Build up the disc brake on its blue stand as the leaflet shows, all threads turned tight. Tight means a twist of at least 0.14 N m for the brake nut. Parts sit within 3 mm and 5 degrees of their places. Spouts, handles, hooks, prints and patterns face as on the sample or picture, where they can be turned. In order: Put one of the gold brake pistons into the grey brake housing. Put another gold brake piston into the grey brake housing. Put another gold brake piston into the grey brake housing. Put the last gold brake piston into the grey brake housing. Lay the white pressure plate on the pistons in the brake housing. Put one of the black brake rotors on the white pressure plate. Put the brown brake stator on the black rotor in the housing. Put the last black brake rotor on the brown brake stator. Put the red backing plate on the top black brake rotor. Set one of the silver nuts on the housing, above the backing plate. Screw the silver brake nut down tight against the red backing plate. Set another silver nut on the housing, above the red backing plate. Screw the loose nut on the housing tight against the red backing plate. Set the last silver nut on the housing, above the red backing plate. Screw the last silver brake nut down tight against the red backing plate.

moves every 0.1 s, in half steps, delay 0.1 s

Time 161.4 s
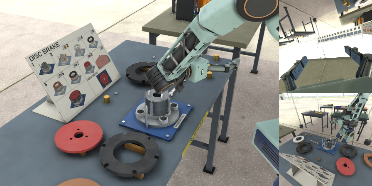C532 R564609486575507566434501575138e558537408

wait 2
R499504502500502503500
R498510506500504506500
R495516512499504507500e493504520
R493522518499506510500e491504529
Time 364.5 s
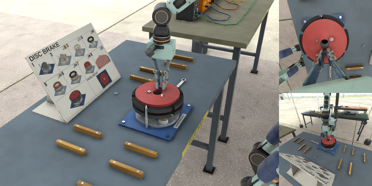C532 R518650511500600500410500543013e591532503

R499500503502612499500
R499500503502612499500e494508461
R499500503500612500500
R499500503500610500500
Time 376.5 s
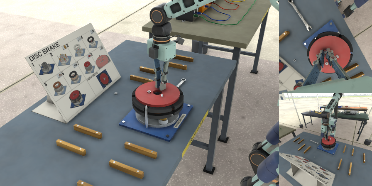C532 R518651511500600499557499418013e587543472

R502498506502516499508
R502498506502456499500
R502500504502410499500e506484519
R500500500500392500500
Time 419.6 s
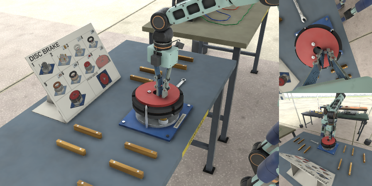C532 R518651497500600500578500438013e590546461

R502500504502398499500
R501502502500388500500
R500500500500388500500e504478531
R500500500500388500500
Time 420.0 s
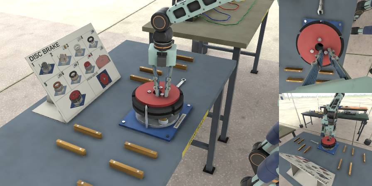C532 R518651497500600500600500496021e590542466

R501500497502388499500
R500500500502388499500
R500500500499388498500e501484532
R500500500499390498500
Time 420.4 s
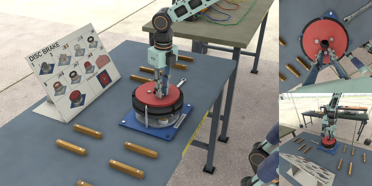C532 R518651497499600501570500572021e591538473

R500500500500390500500
R502500499500388500500
R500500500500388500500
R500500500500390500500e500492530
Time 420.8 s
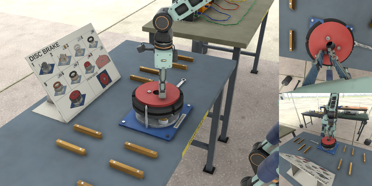C532 R518651497499600500493500600021e592534481

R500500500500390500500
R499500498502388499500
R500500500502390499500
R500500500499390498500
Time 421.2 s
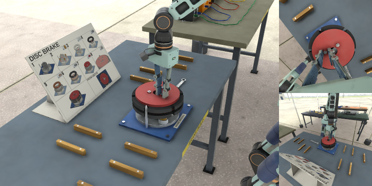C532 R518651497499600500415499553021e592532490

R500500500499390498500e500498530
R500500500500388500500
R501500497500414500500
R501498502500458500500
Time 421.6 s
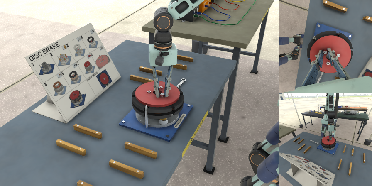C532 R518651497500600500401500483021e591532495

hold
hold
hold
R500502500500500500489
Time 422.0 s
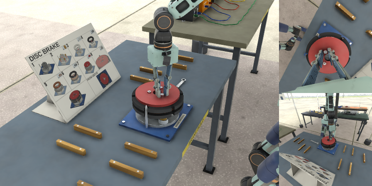C532 R518650497500600500406500465021e592532497

hold
hold
hold
R500500500500526500500
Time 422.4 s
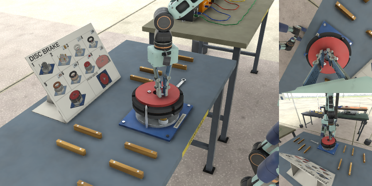C532 R518651497500600500406500465013e591532497

R500500500500570500500
R500500500500600500500e501502467
R500500500500610500500
R500500500500612500500
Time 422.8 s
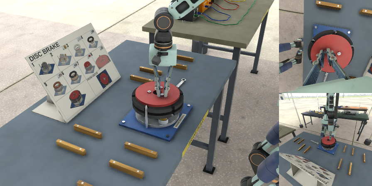C532 R519651497500600500402500519013e592532493

R498498501500612500500
R498498501500610500500e499508461
R498498501501612502500
R498498501501610502500
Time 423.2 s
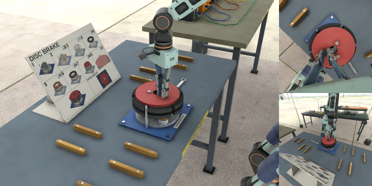C532 R519651497500600500449500586013e592533486

R496498502501610502500
R496498502500610500500
R497498503500610500500e497516462
R497498503501612502500
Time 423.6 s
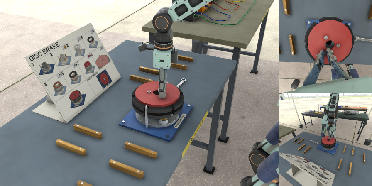C532 R519651497500600499539500592013e591536477

R497498503503612501500
R497498503503610501500
R498498505501610502500
R498498505501612502500e498524464
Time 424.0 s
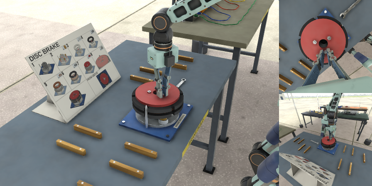C532 R519651497501600500590499543013e591539471

R498498505501612502500
R498498505503610501500
R498498505502612499500
R500498504502586499500e495522474
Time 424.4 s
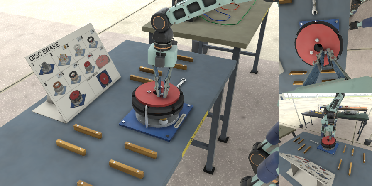C532 R518651497501600500588499452013e590545463

R500498504503542501500
R500498504501486502510
R500498504500432500508
R502500504502398499500e504480524
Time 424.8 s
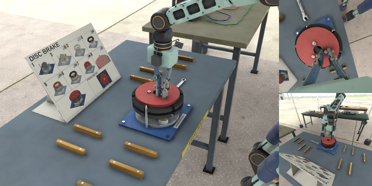C532 R518651497500600500590500456023e590545463

R500500500502388499500
R501500497502388499500
R501500502500390500500
R503500501499388498500e502480532
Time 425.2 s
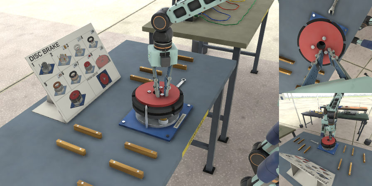C532 R518651497500600501596500527021e591541468

R500500500499390498500
R499500498500388500500
R500500500500388500500
R500500500500390500500
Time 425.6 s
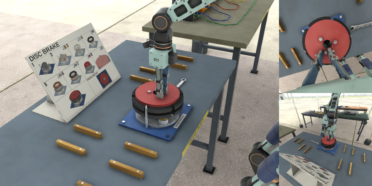C532 R518651497500600500544500590021e591537475

R500500500500390500500e502488530
R500498500500388500500
R502500499502388499500
R500500500502390499500
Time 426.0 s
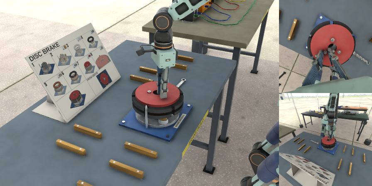C532 R518650497499600500463500593021e592534483

R500500500500390500500
R500500500500390500500e500496530
R500500500499388498500
R499500498499388498500
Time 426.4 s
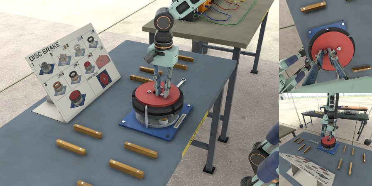C532 R518651497499600500406500535021e592532490

R500500500500390500500
R500500500500414500500
R500500500500458500500
R500500500
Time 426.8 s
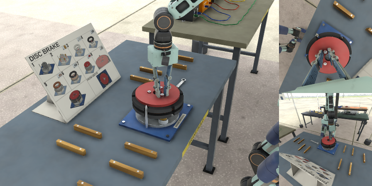C532 R518650497500600500406500467021e591532497

hold
hold
hold
R500500500500500500489
hold
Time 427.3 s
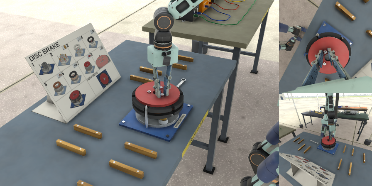C532 R518650497500600500406500465021e592532498

hold
hold
R500500500500508500500
R500500500500548500500e500500480
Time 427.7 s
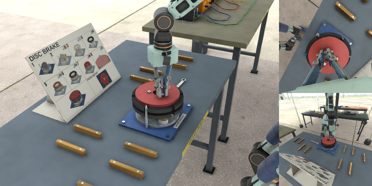C532 R518650497500600500406500467013e592532497

R500500500500588500500
R500500500500608500500
R500500500500610500500
R498500501500610500500e501506461
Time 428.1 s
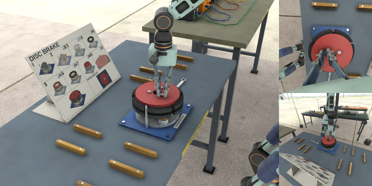C532 R519650497500600499405500530013e592532493

R498500501500612500500
R498500501501612502500
R498500501501612502500
R498500501500612500500
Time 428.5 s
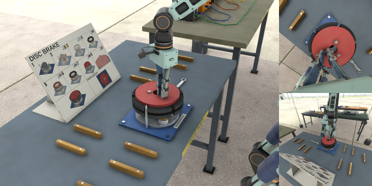C532 R519651497499600500458500591013e592533485

R496500502500612500500e496514460
R497500503502612499500
R497500503503610501500
R497500503501610502500
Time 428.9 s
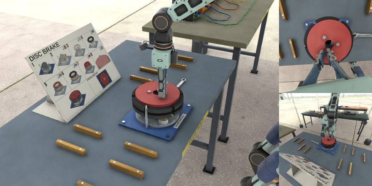C532 R519651497500600500539500592013e591536477

R497500503501612502500
R497500503501612502500e497522462
R498498505501612502500
R498498505500610500500
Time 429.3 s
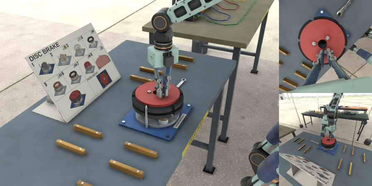C532 R519651497500600500595500532013e591540470

R498498505502610499500
R498498505503610501500e498528464
R500498504503604501500
R500498504503564501500
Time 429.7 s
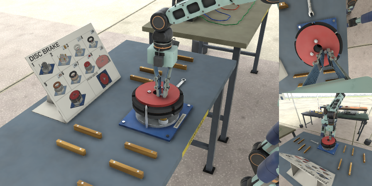C532 R518651497501600500588499452013e590545463

R500498504502516499510
R500498504500458500508
R501500502500410500500e502480521
R501502502502392499500
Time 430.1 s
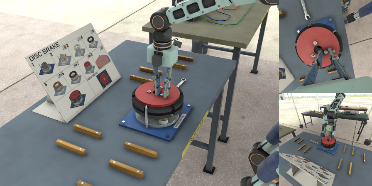C532 R518650497500600500590499456021e590546462

R500502500502390499500
R500500500500388500500
R502498499500388500500
R502500499500390500500e504482529
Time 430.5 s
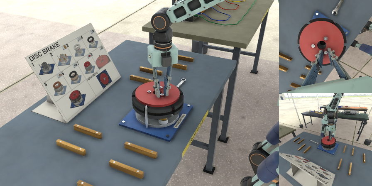C532 R518651497500600501593500537021e591541469

R500500500499388498500
R500500500499390498500
R500500500500388500500
R500500500500388500500
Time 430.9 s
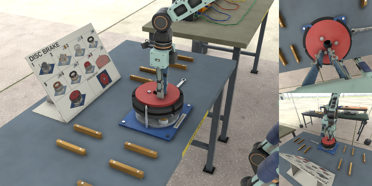C532 R518651497500600500535500594021e591537476

R500500500500390500500e502490530
R500500500500388500500
R502500499502388499500
R500498500500388500500
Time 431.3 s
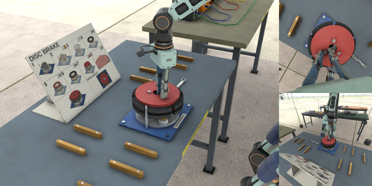C532 R518651497499600500453500588021e592534483

R500500500500390500500
R500500500500390500500e499496529
R499500498500388500500
R500500500500390500500
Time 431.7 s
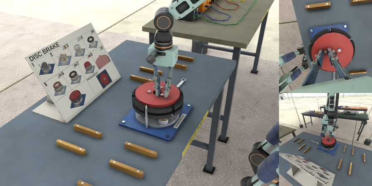C532 R518650497499600500403500525021e592532491

R501500502500396500500
R500500500500436500500
R499500498500476500500
hold
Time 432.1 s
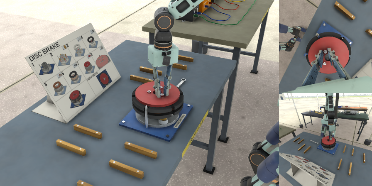C532 R518650497500600499406499465021e592532497

hold
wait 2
R500500500500500500479
hold
hold
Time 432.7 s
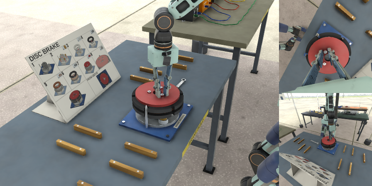C532 R518650497500600499406499465019e592532497

R500500500
hold
hold
R500500500500524500500
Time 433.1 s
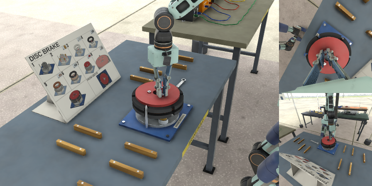C532 R518651497500600499406500465012e592532497

R500500500500566500500
R500500500500596500500e499502466
R500500500500606500500
R498500501500606500500
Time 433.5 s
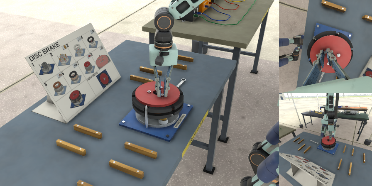C532 R518651497499600499400500507012e592532493

R498500501500604500500
R498500501500606500500
R498500501500604500500e500510463
R498500501500606500500
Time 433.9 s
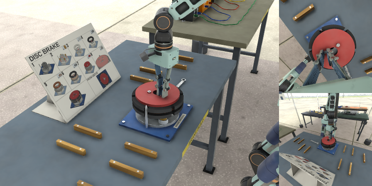C532 R519651497500600500435500576012e592533487

R498500501500606500500
R497500503501606502500
R497500503501604502500
R497500503501606502500e497516462
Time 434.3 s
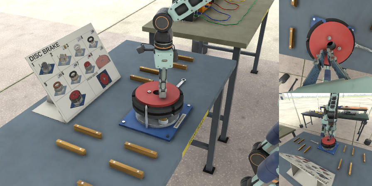C532 R519651497500600500508500600012e591535480

R497500503501606502500
R497498503501606502500
R497498503501606502500
R498498505501606502500e496522465
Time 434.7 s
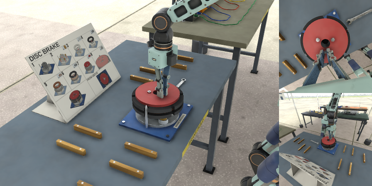C532 R519651497500600500577500564012e591539472

R498498505501606502500
R498498505501592502500
R498498505502570499500
R500498504502554499500
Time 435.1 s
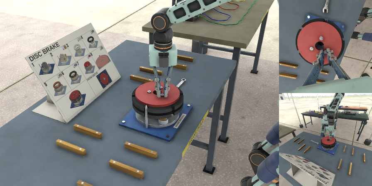C532 R519651497500600500600500494012e590543466

R500498504501544502500
R500498504501540502500
R500498504500536500500
R500498504502528499500
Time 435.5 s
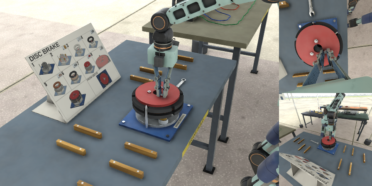C532 R518651497500600500591500459012e590545463

Re498508490
hold
hold
hold
